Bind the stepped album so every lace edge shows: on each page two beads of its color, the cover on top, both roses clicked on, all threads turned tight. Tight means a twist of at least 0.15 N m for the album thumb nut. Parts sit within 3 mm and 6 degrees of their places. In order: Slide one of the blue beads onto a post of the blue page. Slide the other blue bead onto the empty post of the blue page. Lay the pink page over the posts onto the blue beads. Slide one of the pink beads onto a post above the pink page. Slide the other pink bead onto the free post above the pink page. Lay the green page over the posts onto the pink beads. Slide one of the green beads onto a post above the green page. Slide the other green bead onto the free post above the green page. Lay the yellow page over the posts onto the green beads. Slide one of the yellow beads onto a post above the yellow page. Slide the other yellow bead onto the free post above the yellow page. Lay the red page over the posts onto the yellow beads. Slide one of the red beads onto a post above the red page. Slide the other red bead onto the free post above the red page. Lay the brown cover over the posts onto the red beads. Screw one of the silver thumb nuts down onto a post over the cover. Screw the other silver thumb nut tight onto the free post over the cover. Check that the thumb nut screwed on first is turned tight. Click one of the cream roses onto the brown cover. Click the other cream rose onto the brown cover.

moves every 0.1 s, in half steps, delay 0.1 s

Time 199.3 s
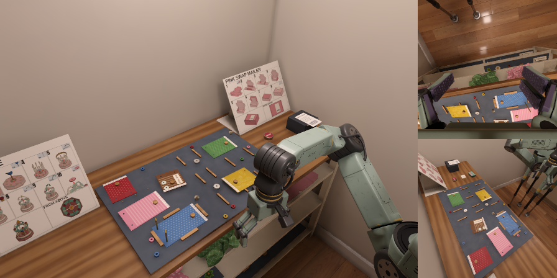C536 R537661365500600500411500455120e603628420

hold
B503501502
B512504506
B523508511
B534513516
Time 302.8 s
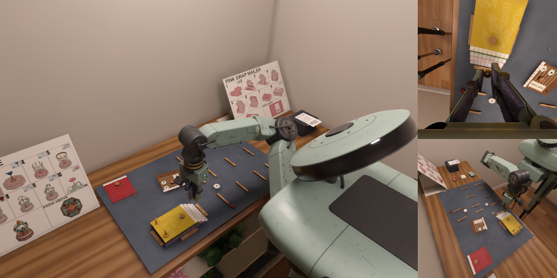C536 R487687418501600500421501562015e563647461

R402500454e383510486
R406500455e391510480
R419502461e415500474
R438500470e441494476
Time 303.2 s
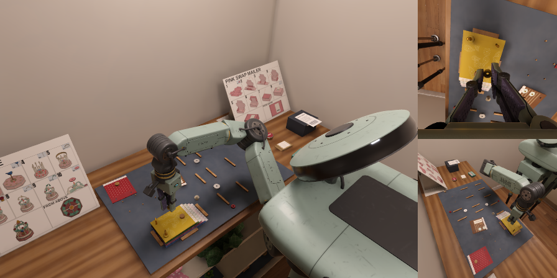C536 R463687406501600500421501562015e532648456

R467500486
hold
hold
hold
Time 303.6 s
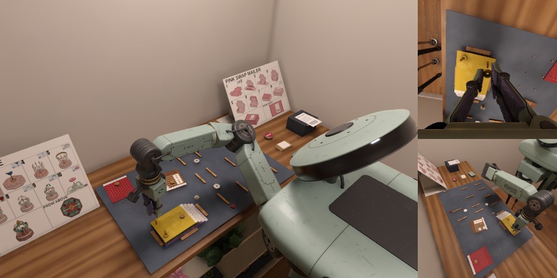C536 R457687403500600500421500562015e528647454

hold
R500500500
R497508497
R493520493
R493524493
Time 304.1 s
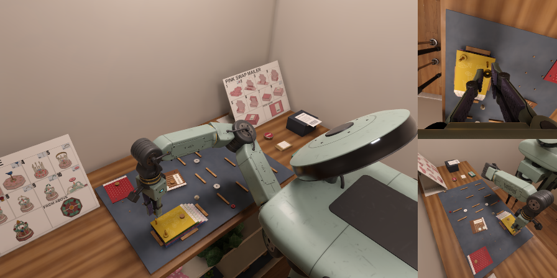C536 R457688403500600500421500562015e528648454

R497518497
R500514500
R501514501
R500524500
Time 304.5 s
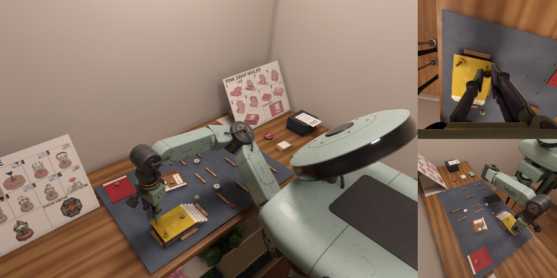C536 R456692402500600500421500562015e527649454

R500538500
R500538500
R500524500
R500510500500500500511
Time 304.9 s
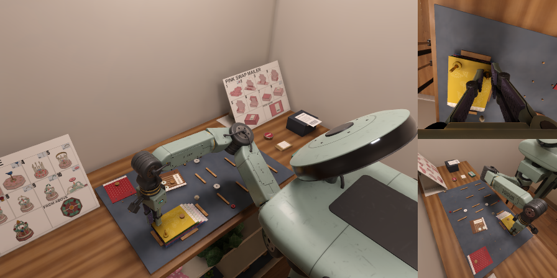C536 R456699402500600500421500562015e527652456

hold
hold
hold
hold
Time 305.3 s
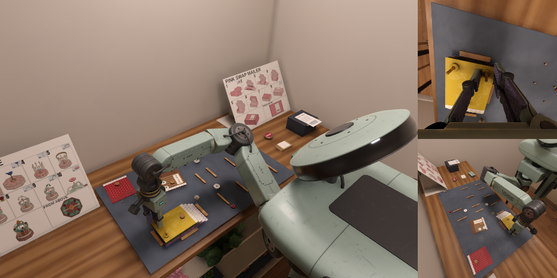C536 R456700402500600500421500562026e527653456

hold
R500496500
R500486500500502500504
R499460501500506500500
R492440509500510500500
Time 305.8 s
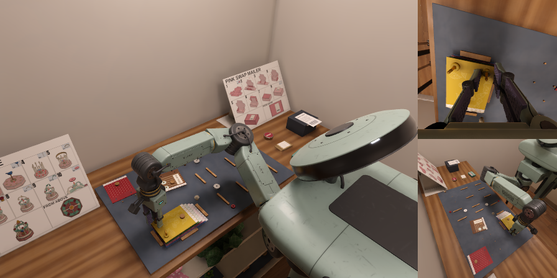C536 R456697402500600500422500563027e527651455

R469454534500514500500
R445480561500516500500
R433502574500518500500
R431514575501518501500
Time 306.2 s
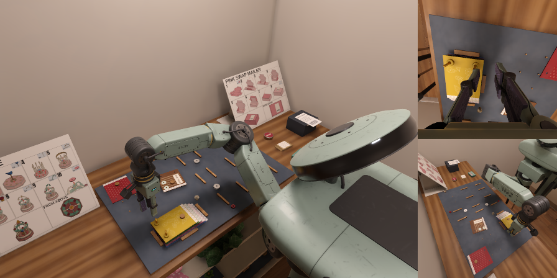C536 R450689409500600500428500570030e526649453

R431518575501520501500
R431520575501520501500
R430522577501520501500
R430522577503520503500
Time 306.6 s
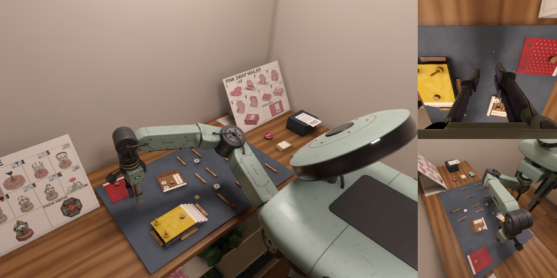C536 R435692425501600500439501579030e518652451

R433522574503520503500
R433522574501520501500
R430522574501518501500
R431520573503516503500
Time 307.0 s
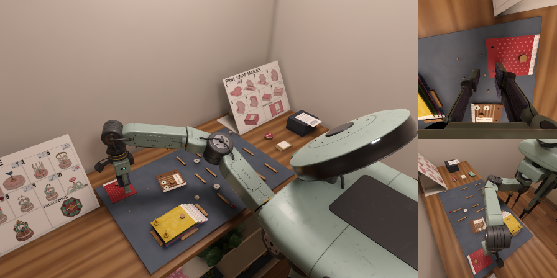C536 R420697442501600500452501588030e507657446

R442518561503514503500
R457514547503510503500
R477508525
R492502509
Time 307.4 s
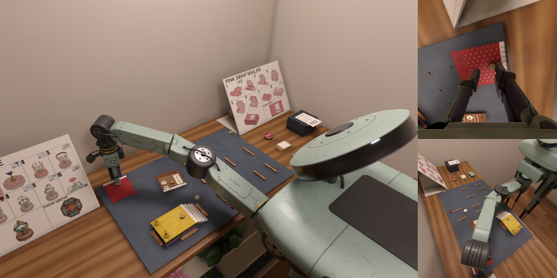C536 R407700455500600500462500592030e492662433

R497500503501500501500
hold
hold
hold
